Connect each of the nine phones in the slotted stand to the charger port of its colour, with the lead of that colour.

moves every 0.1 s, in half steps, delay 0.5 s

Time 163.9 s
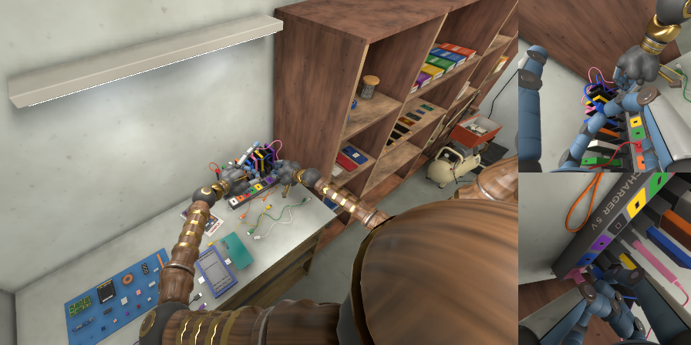C548 R514732469451556567471417548000t500533617i510500676m501492652r490500676e618679345 L486688432556532577581500441002t500512663i619500676m500491660r383500677e450642275

R502514498
hold
hold
hold
R506512498
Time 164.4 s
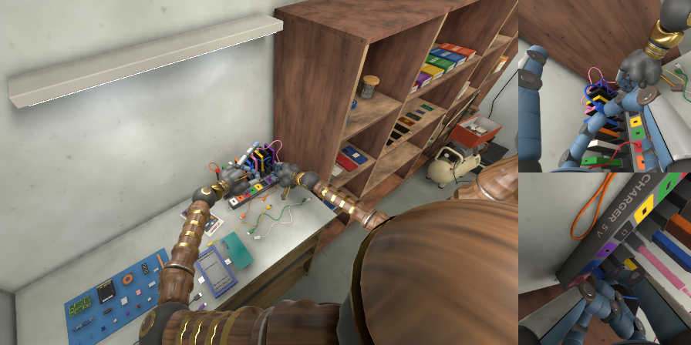C548 R514735469452555568472417548000t500533616i510502676m501492651r490502676e618679345 L486688431556532577581500441002t500512663i619500676m500491660r383500677e450642275

R506518496
R506522496
R506524494
R506522496
R504514498
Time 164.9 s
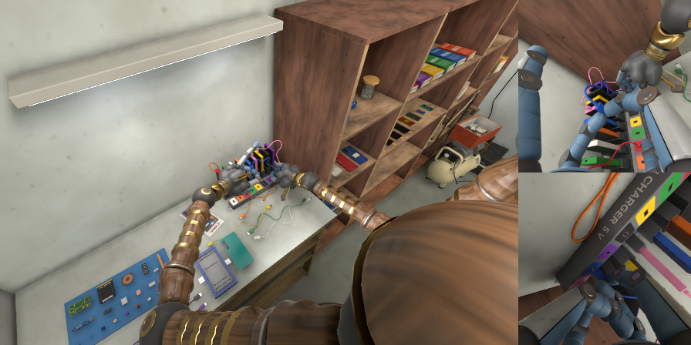C548 R513736469452555568472417548000t500533617i510503676m501492652r490504676e618679345 L486688431556532577581500441002t500512663i619500676m500491660r383500677e450642276

R504506498
R504500500i484493490
R502496500t500502504
R502492500i483495490
hold
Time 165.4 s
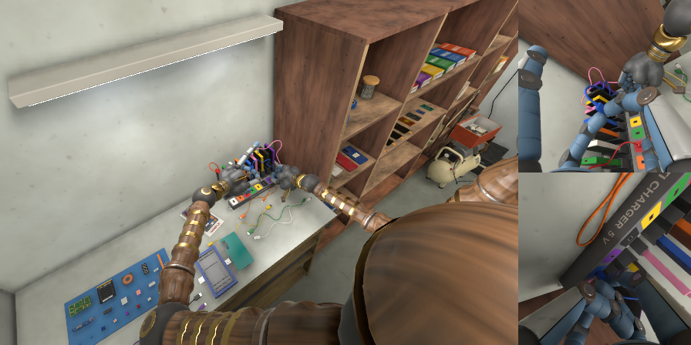C548 R514738468452555568473416548000t500533617i510506676m501492651r490506676e618679345 L486688431556532577581500441002t500512663i619500676m500491660r383500677e450642276

hold
R504498498
hold
Rt500502506i504500499r496500499
Ri511500501r489500501
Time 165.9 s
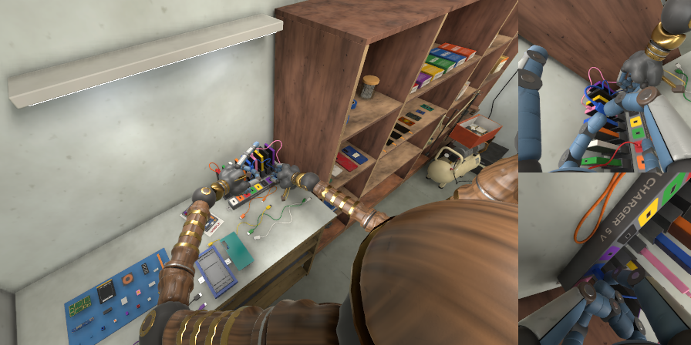C548 R514737469452556568472417548000t500533617i510501676m501492651r490501676e618679345 L485688432556532577581500441002t500512663i619500676m500491660r383500677e450642275

Rt500502505
Rt500502504i511500500r489500501
Ri503500501r498500501
Rt500502505i498499501r501499502
Rr507498501
Rr509498500
